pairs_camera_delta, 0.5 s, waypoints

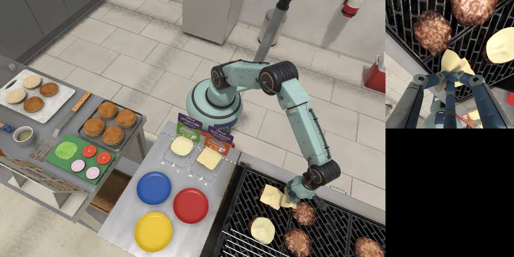R 414 278 1027, -7 54 84, -100 -3 -6, 0, tips 0 -9 145, 5 3 142, -8 6 145. Base. Camera 1121, 5 -54 -84

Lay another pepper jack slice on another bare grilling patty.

position x=+74 y=+58 z=+6 rotation rx=+0.0 ry=+0.3 rz=+0.1 grip=-1 thumb thumb_x=+0 thumb_y=+5 thumb_z=-2 index index_x=-3 index_y=-2 index_z=-2 middle middle_x=+7 middle_y=-5 middle_z=-4 | base forward=+0 left=+0 turn_left=+0.0
